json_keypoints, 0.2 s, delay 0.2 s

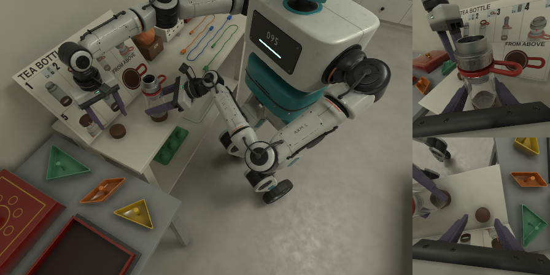R 643 -179 86, -1 0 -100, 98 22 -1, 78. L 497 -188 70, 77 -46 -44, -51 -86 0, 67. Base. Camera 591 416 718, -26 -48 -84, -87 49 -1
{"right": {"points": [644.0, -178.9, 205.7, 594.9, -189.6, 86.1, 690.7, -168.0, 85.2]}, "left": {"points": [404.1, -133.3, 123.3, 474.5, -225.7, 70.2, 519.0, -150.8, 70.4]}, "base": [0.0, 0.0, 0.000]}

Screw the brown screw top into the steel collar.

{"right": {"points": [645.3, -178.6, 192.0, 599.1, -194.6, 71.9, 692.0, -162.7, 72.1]}, "left": {"points": [404.1, -133.4, 123.3, 478.1, -219.7, 70.3, 515.3, -157.2, 70.5]}}
